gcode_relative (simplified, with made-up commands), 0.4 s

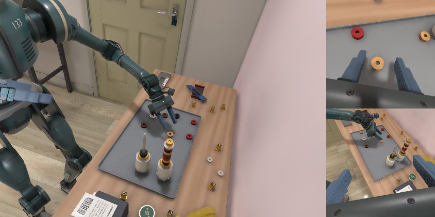R 378 -88 428, 31 77 -56, 94 -17 28, 110. L 554 342 71, 69 -20 -70, -28 -96 1, 51. Base. Camera 804 -300 758, -31 69 -66, 86 49 10

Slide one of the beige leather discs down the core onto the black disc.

T2 G91 G1 X3.3 Y-1.6 Z-9.2 A0.0 B0.0 C0.1 S51.1
